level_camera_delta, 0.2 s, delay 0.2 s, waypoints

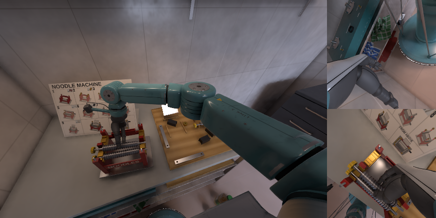R -183 423 229, 12 62 -77, -19 78 60, 19, tips 16 30 124, 22 64 125, 4 64 125. L -307 749 -227, -14 89 -44, 6 -43 -90, 96, tips 15 12 123, 21 -106 124, 4 -106 125. Base. Head -17 43. Camera 1359, 0 69 73, 100 0 0

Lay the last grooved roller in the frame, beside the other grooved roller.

R500510500500500500485t502525490i499484494m500489495 L500500500501501499500t500500500 B500500500 E503499
